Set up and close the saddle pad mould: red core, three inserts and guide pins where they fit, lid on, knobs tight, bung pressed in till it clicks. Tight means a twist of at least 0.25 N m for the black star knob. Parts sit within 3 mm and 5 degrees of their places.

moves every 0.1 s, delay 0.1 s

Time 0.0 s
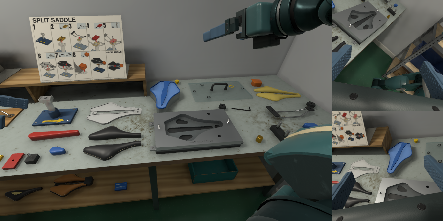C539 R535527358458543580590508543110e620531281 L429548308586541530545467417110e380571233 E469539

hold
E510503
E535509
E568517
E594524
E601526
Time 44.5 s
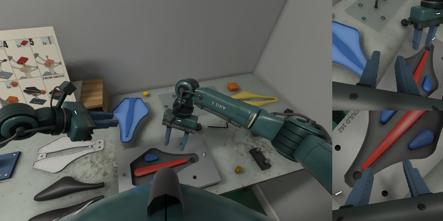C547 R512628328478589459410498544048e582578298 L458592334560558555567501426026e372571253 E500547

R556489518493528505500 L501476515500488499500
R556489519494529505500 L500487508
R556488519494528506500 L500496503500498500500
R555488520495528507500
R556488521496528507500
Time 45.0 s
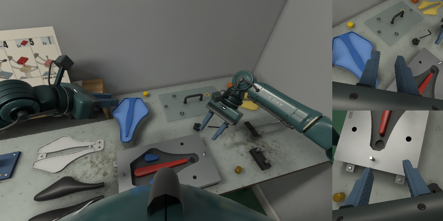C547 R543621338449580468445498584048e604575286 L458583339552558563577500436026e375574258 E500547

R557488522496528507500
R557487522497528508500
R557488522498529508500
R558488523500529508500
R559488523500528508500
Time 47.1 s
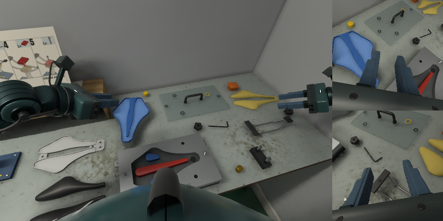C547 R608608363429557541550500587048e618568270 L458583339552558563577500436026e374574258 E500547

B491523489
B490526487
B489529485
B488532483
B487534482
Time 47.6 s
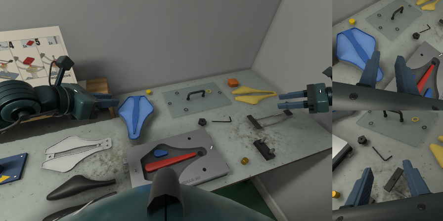C547 R608607363429557541550500587048e618568269 L458583339552558563577500436026e374574258 E500547

B486536481
B485537481
B485538481
B486539480
B486539480
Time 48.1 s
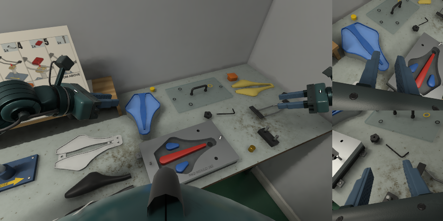C547 R608607363429557541550500587048e617568269 L458583339552558563577500436026e373574258 E500547

B486538480
B486536481
B487534482
B487532483
B488530485
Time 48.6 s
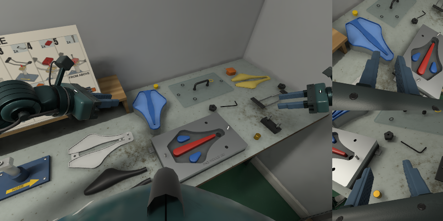C547 R608607363429557541550500587048e618568269 L458583339552558563577500436026e374574258 E500547

B490527486
B491523488
B492520490
B494516492
B496511494
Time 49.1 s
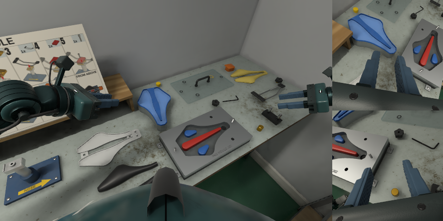C547 R608607363429557541550500587048e619568270 L458583339552558563577500436026e375574258 E500547

B497507496
hold
hold
hold
hold
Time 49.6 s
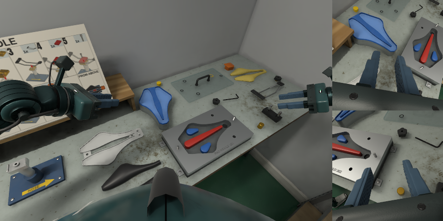C547 R608607363429557541550500587048e619568271 L458583339552558563577500436026e375574258 E500547

hold
hold
R500502500 L500502500
R500508500e500508500 L500508500e500508500
R500516500e500517500 L500516500e500517500
R500523500e500522500 L500523500e500522500
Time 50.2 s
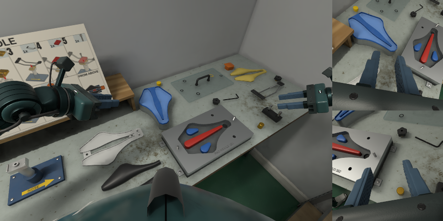C547 R608608363429557541550500587048e619569271 L458584339552558563577500436026e375576258 E500547

R500527500e499523501 L500526500e500523498
R500525500e499523501 L500525500e500522498
R500522500e499521500 L500522500e500521500
R500520500e500520500 L500520500e500520500
R500519500e500519500 L500519500e500520500
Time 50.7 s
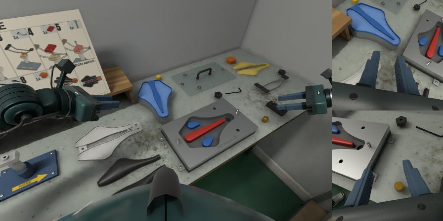C547 R608609363429557541550500587048e619570271 L458585339552557563577500436026e375576257 E500547

R500518500e500519500 L500519500e500519501
R500514500e502518499 L500515500e500518502
R500507500e502511498 L500507500e500512503
hold
hold
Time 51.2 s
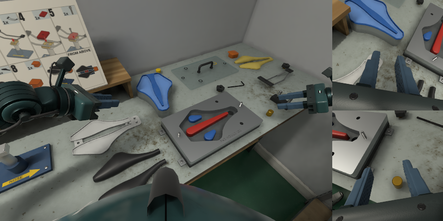C547 R608607363429557541550500587048e619568270 L458583339552558563577500436026e375574258 E500547

hold
R500501500
R501501500
R503505503
R505510507
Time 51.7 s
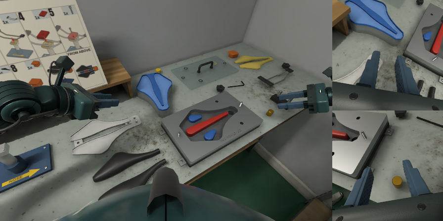C547 R608608363429557541550500587048e619568272 L458583339552558563577500436026e375574258 E500547

R506512509
R506512508499501499500
R505508505
R502503502500500500500
hold
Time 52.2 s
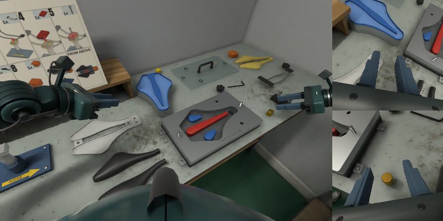C547 R611613366429557541551500586048e614568279 L458583339552558563577500436026e375574258 E500547

hold
R498504498
R496510496
R495515497
R494517498
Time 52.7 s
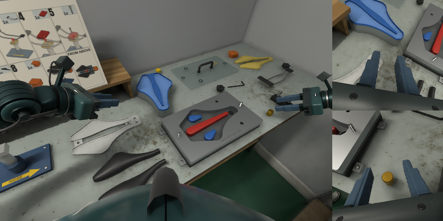C547 R610616365429557541550500586048e614570277 L458583339552558563577500436026e375574258 E500547

R494516500
R496513500
R498508501
hold
hold
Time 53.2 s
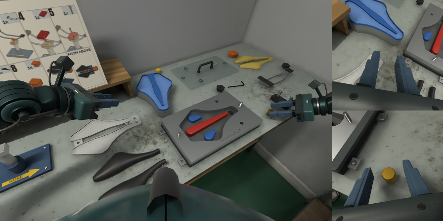C547 R608622365429557541550500586048e612572278 L458583339552558563577500436026e375574258 E500547

R500500499500500500460
R500500500500500500460
R500500500500500500460
R500499500500500500463
hold
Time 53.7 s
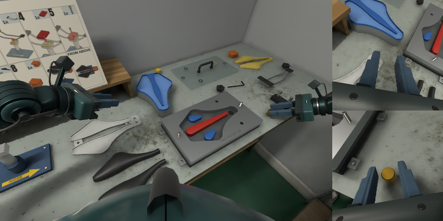C547 R608622365429557541550500586023e612572278 L458583339552558563577500436026e375574258 E500547

hold
R500500500
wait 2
R499489500
R499478498
R495467491500501500500
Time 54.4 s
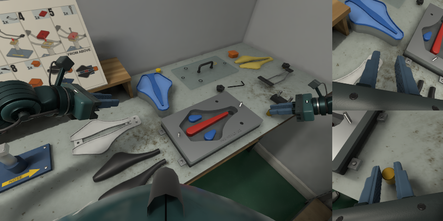C547 R607619365429557541550500586021e615571276 L458583339552558563577500436026e375574258 E500547

R489461483500502500500
R482459476500504500500
R475461472500505501500
R462471473500506501500
R451485478500508501500
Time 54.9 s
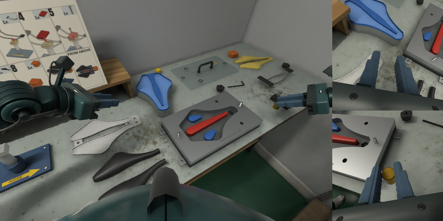C547 R599599355433558546557500582021e629560253 L458583339552557563577500436026e375574258 E500547

R445499494500509501500
R446508513500509501500
R453515525500507501500
R462520528500506501500
R474520524500505500500
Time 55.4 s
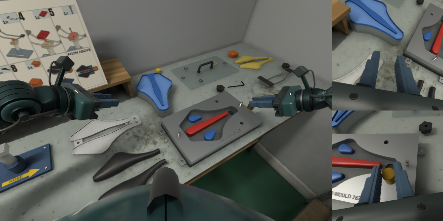C547 R572602358440557555568501573021e626565257 L458583339552558563577500436026e375574258 E500547

R484518518
R493512511501502500500
hold
hold
hold
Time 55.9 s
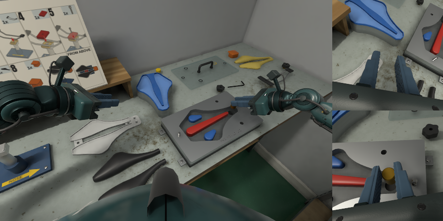C547 R566609365442557558571500570021e622570262 L458583339552558563577500436026e375574258 E500547

R500500500
hold
R500501500
R500503499
R499504499
R499505499
R499505498
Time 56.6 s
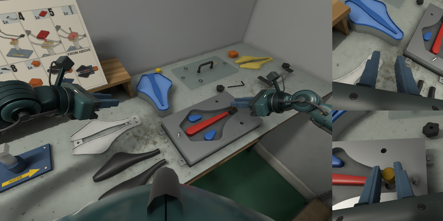C547 R565610364442557558571500570021e622571262 L458583339552558563577500436026e375574258 E500547

R499505498500500499500
R499505498
R499505499
R499506499
R500505499
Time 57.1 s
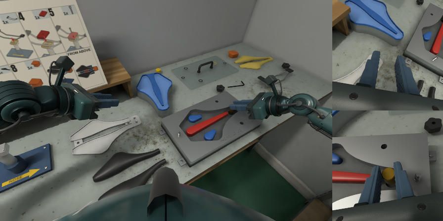C547 R565613363443557558571500570021e622572261 L458583339552558563577500436026e375574258 E500547

R500505499
R500505499
R500505500
R500505500
R500504500
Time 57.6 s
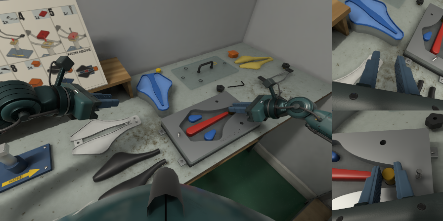C547 R565616363443557558571500570021e621573261 L458583339552558563577500436026e375574258 E500547

R500505500
R500504500
R500502500
hold
hold
R500500500500500500510
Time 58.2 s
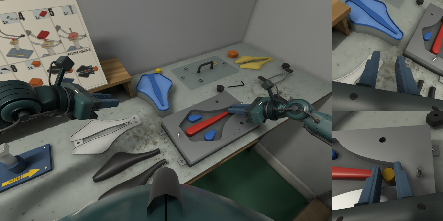C547 R565617363443557558571500570021e621574261 L458583339552558563577500436026e375574258 E500547

R500500500500500500506
hold
R501500501
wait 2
R502491501
R504480502500501500500
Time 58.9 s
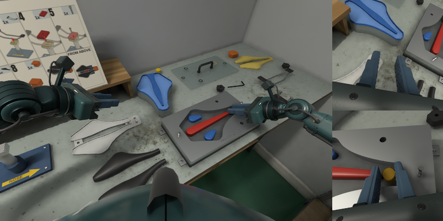C547 R565617363442558558571500571023e621573261 L458583339552558563577500436026e375574258 E500547

R511466506501503500500
R519463508500504499511
R529462513498506499500
R538464517498507499500
R547475521498509498500
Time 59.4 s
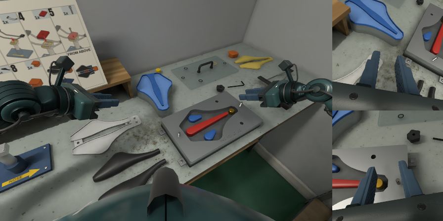C547 R577598369449559562577500564038e625565262 L458583339552557563577500436026e375574258 E500547

R553487524497511498500
R555497526497512498500
R556503526498511498500
R556509525498511498500
R554513524497511498500
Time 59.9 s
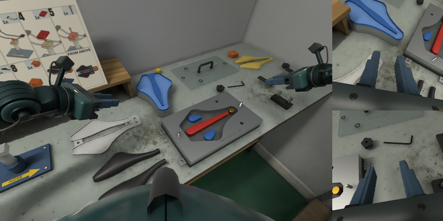C547 R607596382464564568588500547038e622564269 L458583339552558563577500436026e375574258 E500547

R548517522497510498500
R540521518498509499500
R529521513499507499500
R520518509499505499500
R510510505
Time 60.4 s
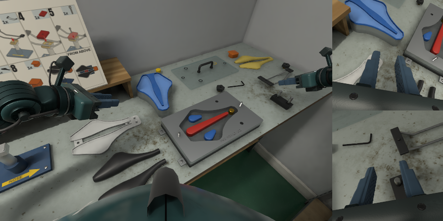C547 R626605390474567570594501534038e614565281 L458583339552558563577500436026e375574258 E500547

R503504502
hold
hold
R499505500
R500509499
R500513499
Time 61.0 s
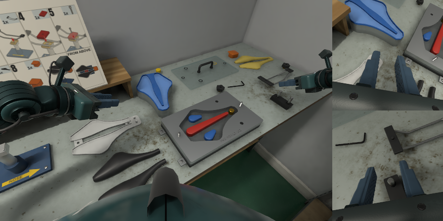C547 R627608390475567570594500534038e613566282 L458583339552558563577500436026e375574258 E500547

R500516499
R499518499
R500517499
R500515499
R500511499
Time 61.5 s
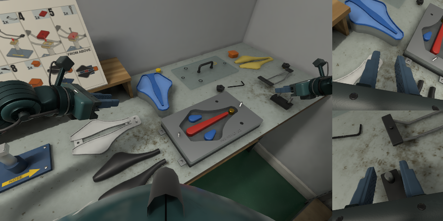C547 R627616390475567570594500534038e611569283 L458583339552558563577500436026e375574258 E500547

hold
hold
R500500500
R500500500500500500462
hold
hold
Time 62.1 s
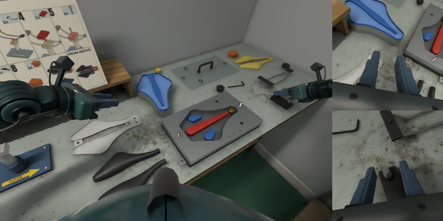C547 R627618389475567570594500534033e610569283 L458583339552558563577500436026e375574258 E500547

hold
hold
hold
hold
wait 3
R500490500
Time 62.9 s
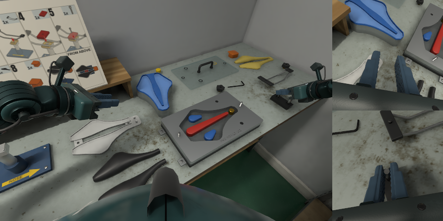C547 R627618389475567570594500534010e610569283 L458583339552558563577500436026e375574258 E500547

R498477500
R493463498
R486455497500499500500
R476450495500498500500
R466449494500497500500
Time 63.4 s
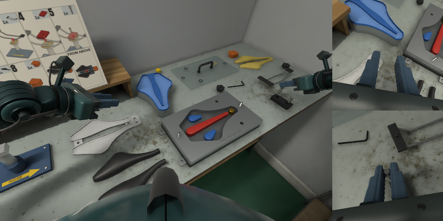C547 R622601389475567570594500534010e618563277 L458583339552558563577500436026e375574258 E500547

R455458491500496500500
R447469490500496501500
R441484489500496501500
R437496488500495500500
R435504488500495500500
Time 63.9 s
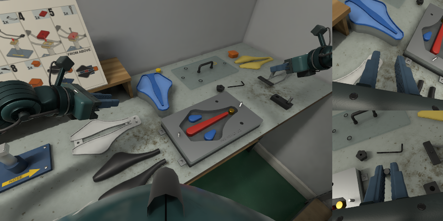C547 R596585384470567568592500540010e621560273 L458583339552558563577500436026e375574258 E500547

R436509488500495501500
R439516489499496501500
R442523489499496501500
R451529491500496500500
R462533493500497500500
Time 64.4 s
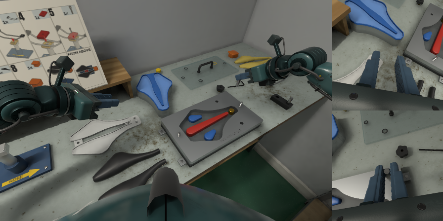C547 R563593378465567565588501547010e617566277 L458583339552558563577500436026e375574258 E500547

R473531494500498500500
R483524496
R492513498
hold
hold
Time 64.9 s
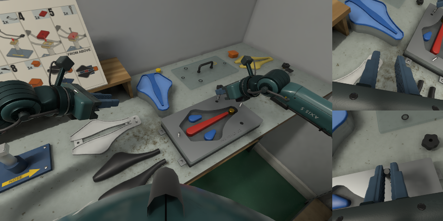C547 R552605376463567564587500549010e613572277 L458583339552558563577500436026e375574258 E500547

hold
hold
hold
R501499501
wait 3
R500501500
R500504500501500501500
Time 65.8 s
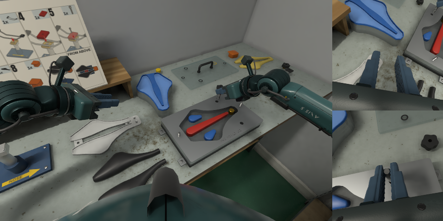C547 R553605376463567564587500549010e613572278 L458583339552558563577500436026e375574258 E500547

R500506499
R500506499
R500505500
R500505500
R500504500
